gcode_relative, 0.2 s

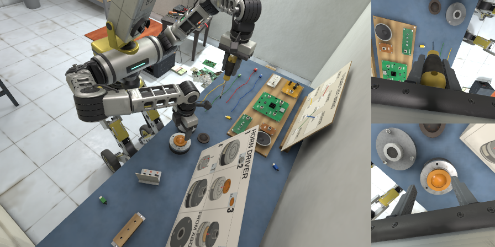R 433 -37 875, 0 0 -100, 96 -28 0, 68. L 451 166 1092, 0 -1 -100, -99 -14 0, 32. Base. Camera 749 -440 1538, -39 51 -77, 71 69 10

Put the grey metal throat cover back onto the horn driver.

T1 G91 G1 X-18.2 Y33.3 Z19.3 A0.1 B0.0 C-2.4 S62.8
T2 G91 G1 X0.0 Y0.0 Z0.0 A0.0 B0.0 C0.0 S17.6
